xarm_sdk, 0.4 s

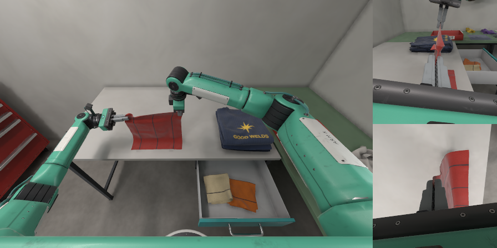R 661 35 1020, 22 0 -98, -98 -1 -22, 2. L 659 311 989, 9 -99 5, -97 -10 -21, 2. Base. Head 0 45. Camera 138 2 1467, 70 0 -71, 0 -100 0
right.set_servo_cartesian([661.1, 34.5, 1019.6, -167.3, 0.0, -89.2])
right.set_gripper_position(14)
left.set_servo_cartesian([658.8, 310.7, 989.5, -75.7, -77.5, 171.1])
left.set_gripper_position(15)
base.move(0.0, 0.0, 0.0)
head.move(0.1, 45.0)

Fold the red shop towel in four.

right.set_servo_cartesian([698.6, 35.2, 978.7, -164.9, 0.0, -89.1])
right.set_gripper_position(3)
left.set_servo_cartesian([695.2, 311.8, 950.0, -88.6, -76.3, 186.3])
left.set_gripper_position(19)
base.move(0.1, 0.0, 0.0)
